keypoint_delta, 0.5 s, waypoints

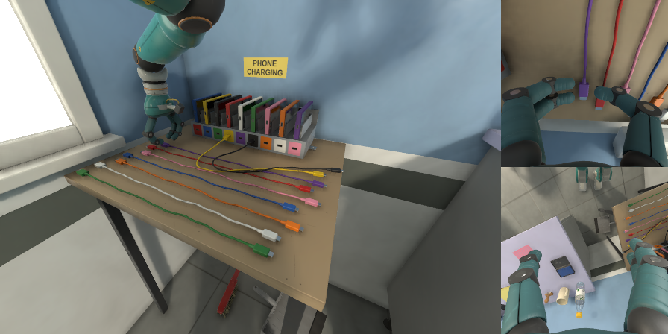R 245 -193 20, 0 100 0, -70 0 72, 126, tips 0 -75 146, 12 74 147, -12 74 147. L -269 235 548, -6 100 2, -42 0 -91, 26, tips 0 22 130, 12 -21 131, -12 -21 131. Base. Head 46 31. Camera 254, 0 52 86, 100 0 0

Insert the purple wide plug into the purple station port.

R500500500 L495520501504501507501500499t500500500i500499501m500500500 B500500500 E499500
